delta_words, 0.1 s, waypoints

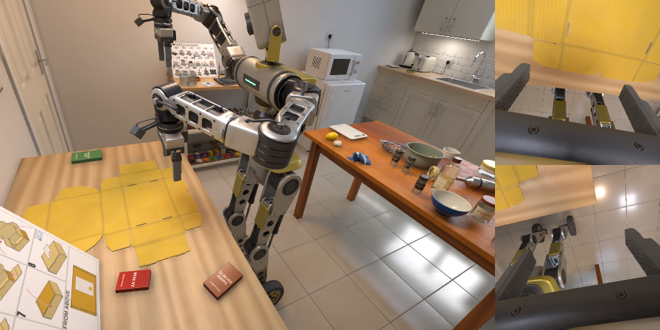R -313 226 1113, 0 100 0, -47 0 88, 110. L -182 415 641, -4 99 11, -46 -11 88, 110. Base. Camera 1466, 5 53 85, 100 -10 0

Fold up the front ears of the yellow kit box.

R right 0 L right 17 down 13 near 23 tipnear 1 cw 1 tipright 1 B500500500
